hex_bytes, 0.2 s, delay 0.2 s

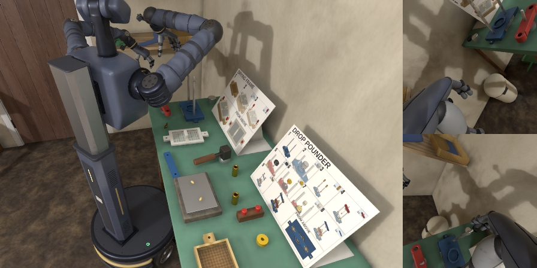R -167 470 1307, 0 100 0, 59 0 81, 96, tips 15 -12 123, 21 106 124, 4 106 125, -13 107 122, -28 104 102. L -362 678 1613, 2 99 17, -99 0 14, 68, tips 15 -6 124, 23 -88 126, 6 -89 125, -10 -40 66, -22 -39 59. Base. Camera 837, 1 61 79, 100 -2 0

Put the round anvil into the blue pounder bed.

7F480A8048008008000008008008008008008008008008008008008008008008008057F87FE8008008004AB8008008008008008008008008008008008008008008008018006CB
